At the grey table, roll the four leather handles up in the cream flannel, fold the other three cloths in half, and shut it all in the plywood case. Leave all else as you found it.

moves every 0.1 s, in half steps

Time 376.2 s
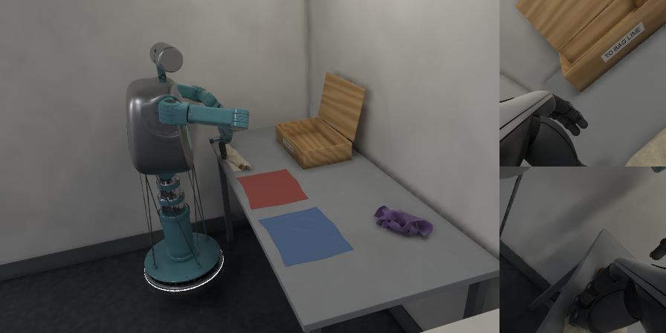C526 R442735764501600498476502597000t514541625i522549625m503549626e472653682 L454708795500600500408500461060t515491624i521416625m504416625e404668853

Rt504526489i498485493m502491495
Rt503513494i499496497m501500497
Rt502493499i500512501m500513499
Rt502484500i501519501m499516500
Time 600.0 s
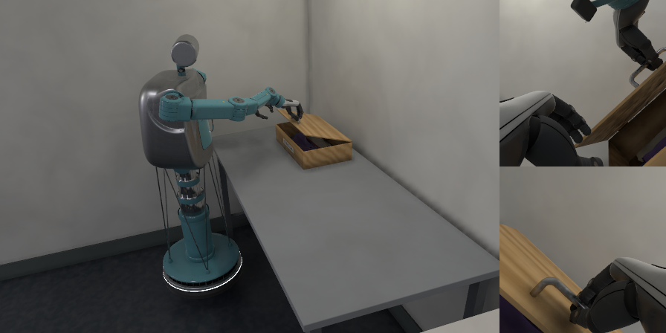C526 R545689769528596507592471525000t515543624i520552625m504548624e470645696 L508692807570569518433572483032t515477624i521429625m504429625e396688832

R498504499
R497512498
R494518498
R492520497499500502500
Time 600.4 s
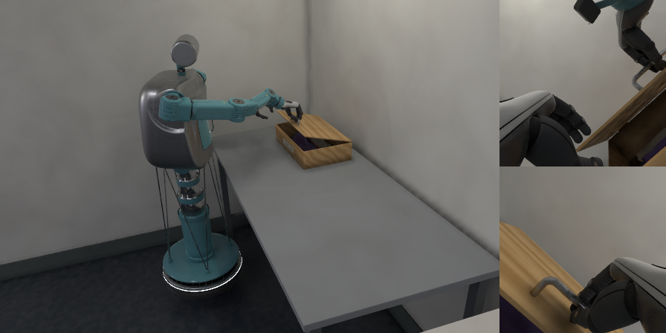C526 R544691768528596507592471525000t515543624i520552625m504548624e470647696 L508692807570569518433572483032t515477624i521429625m504429625e396688832

R492522497
R492524497500500503500
R492524497
R492522497
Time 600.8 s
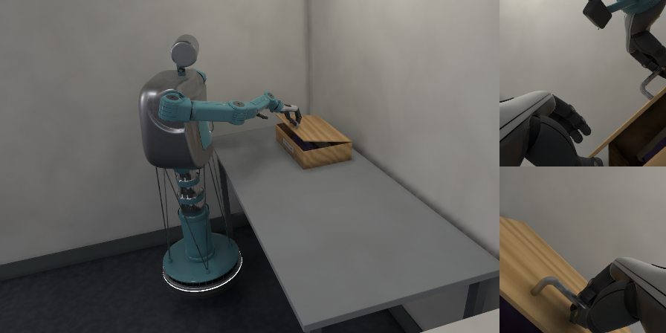C526 R542696768527596507593472525000t515543624i520552625m504548624e470649695 L508692807570569518433572483032t515477624i521429625m504429625e396688832

R494522498499500502500
R494524498
R494524498
R494522498
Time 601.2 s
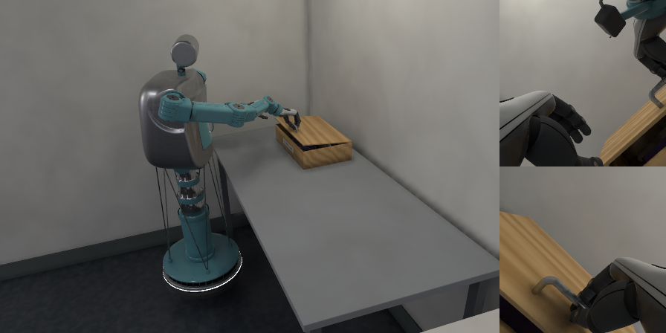C526 R541701767526596507593473525000t515543624i520552625m504548624e469652695 L508692807570569518433572483032t515477624i521429625m504429625e396688832

R496516499
R498510499
R500504500
hold
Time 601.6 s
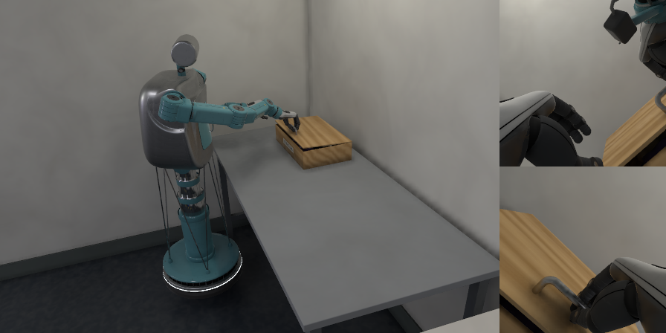C526 R540704767526596507593473525000t515543624i520552625m504548624e468654695 L508692807570569518433572483032t515477624i521429625m504429625e396688832

R500500500
Re503492500
hold
hold
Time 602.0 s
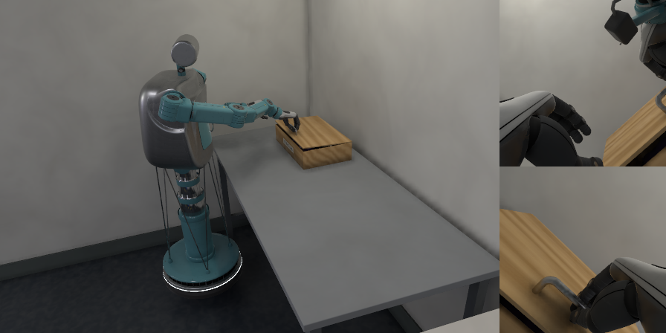C526 R540704767526596507593473525000t515543624i520552625m504548624e469653695 L508692807570569518433572483032t515477624i521429625m504429625e396688832

hold
hold
R500502500499500502500
R500504500
R500506500
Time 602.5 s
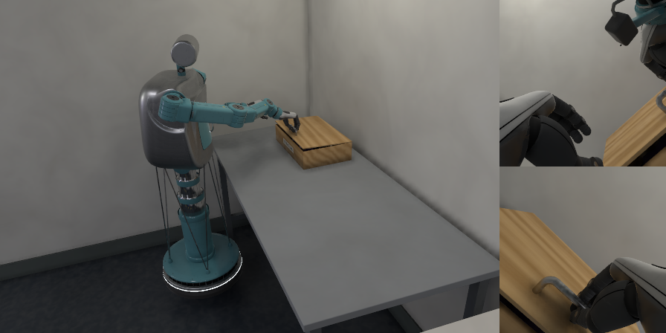C526 R540705767526596506593474525000t515543624i520552625m504548624e468653695 L508692807570569518433572483032t515477624i521429625m504429625e396688832

R498506499
R498506499
R500506500
R500504500
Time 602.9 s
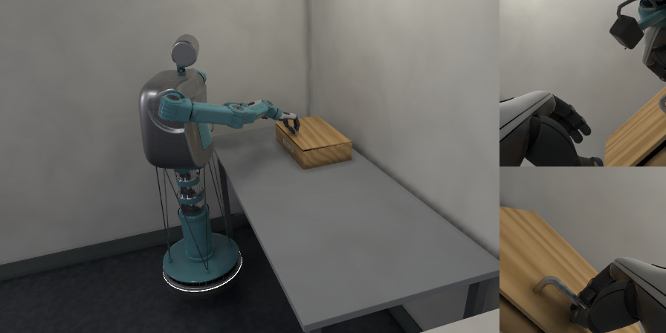C526 R540706767526596506593474525000t515543624i520552625m504548624e468654695 L508692807570569518433572483032t515477624i521429625m504429625e396688832

R500504500
R500506500502500501500
R498506499
R498506499
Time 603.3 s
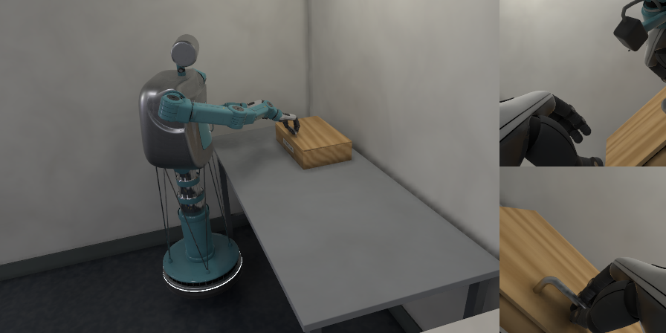C526 R540707767525596507593474525000t515543624i520552625m504548624e468654695 L508692807570569518433572483032t515477624i521429625m504429625e396688832

R500504500
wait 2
R500500500
R500502500
R500504500
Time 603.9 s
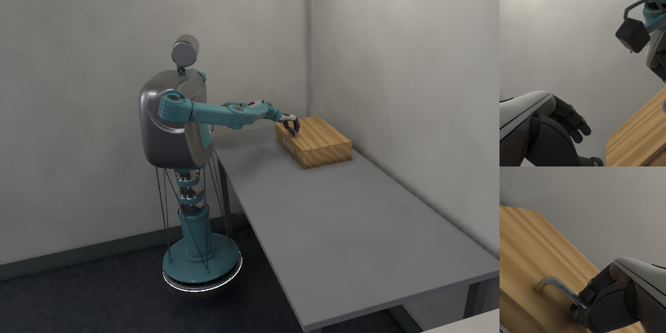C526 R540708767525597507593474525000t514544624i520552625m504548624e468655695 L508692807570569518433572483032t515477624i521429625m504429625e396688832

R500504500
R500504500
R500504500
R500504500
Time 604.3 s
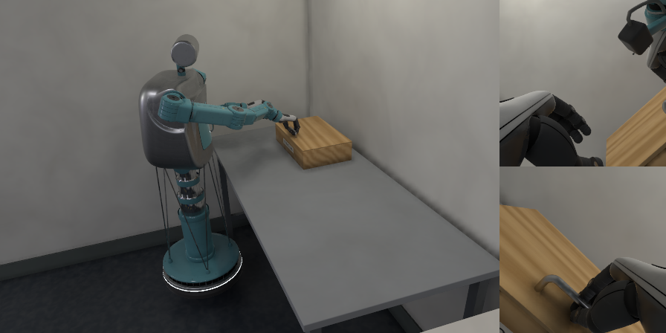C526 R540709767525596507593474525000t514544624i520552625m504548624e468655696 L508692806570569518433572483032t515477624i521429625m504429625e396688832

hold
R500500500
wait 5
R500498500
R500496500t502507497i500496498m500502500
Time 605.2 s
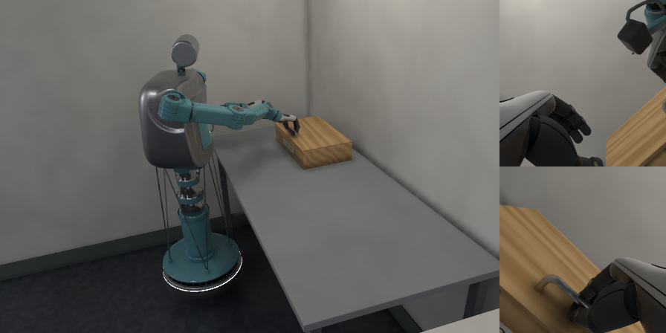C526 R540708767525597507593474525000t514544624i520552625m504549624e468655695 L508692807570569518433572483032t515477624i521429625m504429625e396688832

R501494498t501493500i501507500m500511501
Rt501482501i501515501m500517501
R500496500t500481501i501515501m500513501
Rm501512501
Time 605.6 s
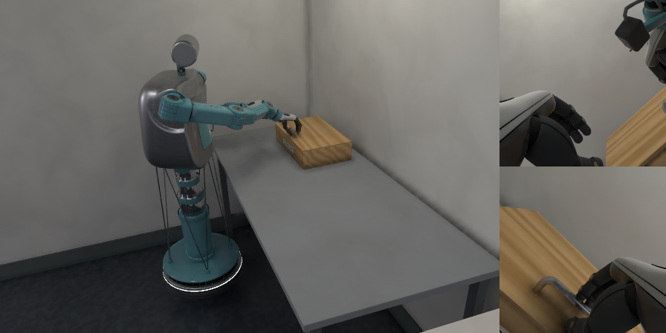C526 R540707767525597507593474525022t515529624i521566625m504564625e468655695 L508692807570569518433572483032t515477624i521429625m504429625e396688832

R500496500t500493500m501506500
R500496500t500496500
hold
R500498500t500499500
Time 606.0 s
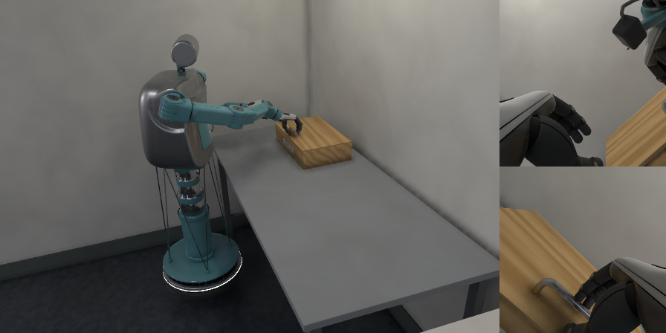C526 R540707767525597507593474525030t515524624i521569626m505569625e468654695 L508692807570569518433572483032t515477624i521429625m504429625e396688832

R500498500
R500498500t500501500
hold
hold
R498490499
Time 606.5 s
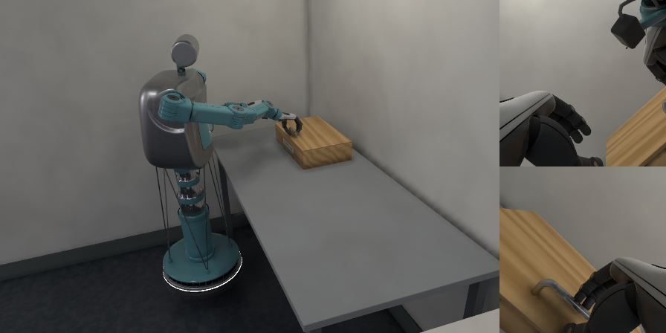C526 R540706767525597507593474525029t515524624i521569626m505569625e468654695 L508692807570569518433572483032t515477624i521429625m504429625e396688832

R495478496
R492468497
R492464497
R492462497
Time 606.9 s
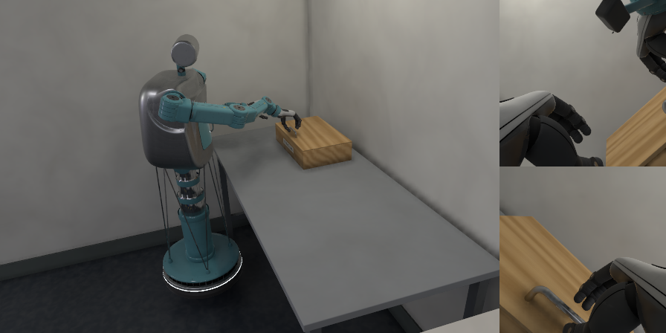C526 R538700766525596507593474525029t515525624i521569626m505569625e470652692 L508692807570569518433572483032t515477624i521429625m504429625e396688832

R492462497
R494468498
R495480496
hold
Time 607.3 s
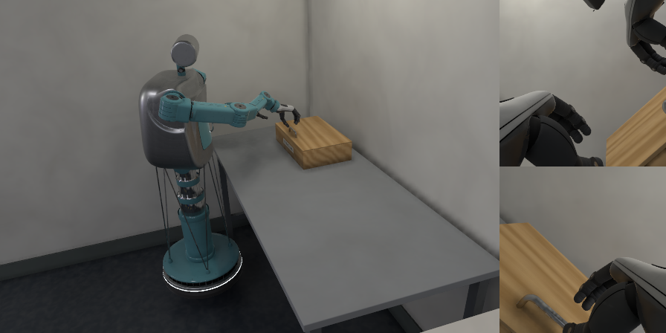C526 R537694766525597507593474525029t515525624i521569626m505569625e472650689 L508692807570569518433572483032t515477624i521429625m504429625e396688832

R500498500
hold
hold
hold
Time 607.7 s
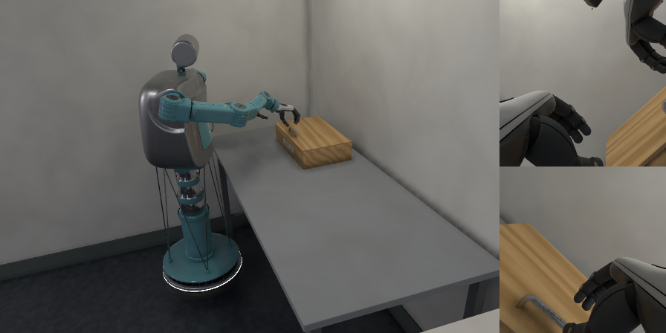C526 R537694766525597507593474525029t515525624i521569626m505569625e472650689 L508692807570569518433572483032t515477624i521429625m504429625e396688832

R492492487t500494500i500506500m500506500 L499496494499502502500t500506500i500495500m500495500
R486486472499502502500t500489500i500511500m500511500 L499492492499502504500t500512500i500489500m500489500
R480480457499504502500t500484500i500516500m500516500e514490451 L498486486500504507500t500516500i500484500m500484500
R474478451500506503500t500482500i500517500m500517500 L498484483498504509500t500518500i500482500m500482500
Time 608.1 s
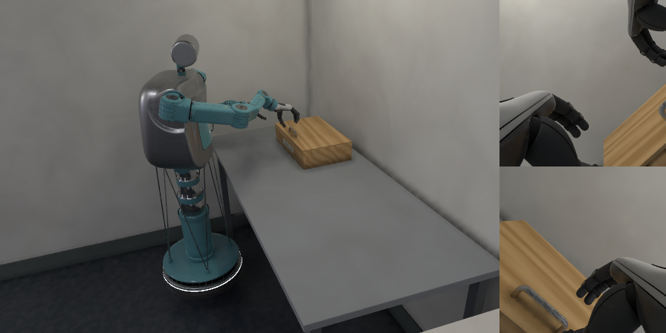C526 R534690759525597506594474523054t515512624i521582626m504582625e473649683 L508690804568572516430569484058t515489625i521416626m504416625e398687833

R471476448499506504500t500481500i500518500m500518500 L498488486498504509500t500518500i500482500m500482500
R474478451t500482500i500518500m500518500 L500492490498504506500t500518499i500483499m500482500
R484486468499502502500t500484498i500513499m500516500 L500496493t500515498i500487498m500486500
R494494488499502502500i500509498
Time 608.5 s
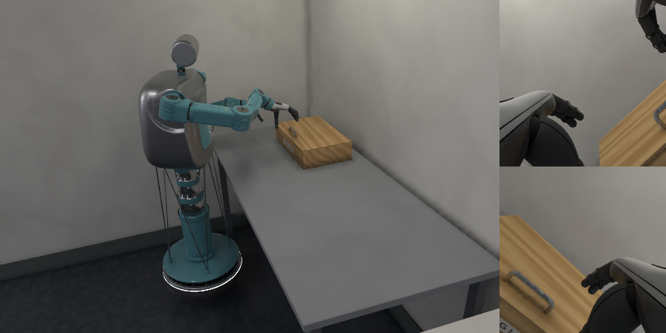C526 R529687751524597505595476521096t515490624i522603625m504604626e475648672 L508689802565575513427567484096t515510623i521396625m504396625e401686835

Lt500504499
R500500503
hold
hold
